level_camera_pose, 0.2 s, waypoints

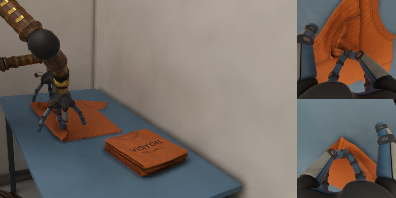R -406 616 1410, 1 100 0, -54 0 84, 0, tips 0 -6 177, 118 0 177, 0 13 177, -116 0 177. L -597 612 1842, 0 100 -1, -55 1 83, 0, tips 0 8 180, 116 0 177, 0 -9 178, -116 0 176. Base. Camera 1489, 2 30 96, 100 -7 0
R399654603501600500446500584000t500500500i500500500m500500500r500500500 L351653711500600499445501583000t500500500i500500500m500500500r500500500 B500500500

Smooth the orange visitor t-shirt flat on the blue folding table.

R397652601501600500446500584000t500526480m500463471 L350649710500600499445501583000t500467475m500540466r499500500
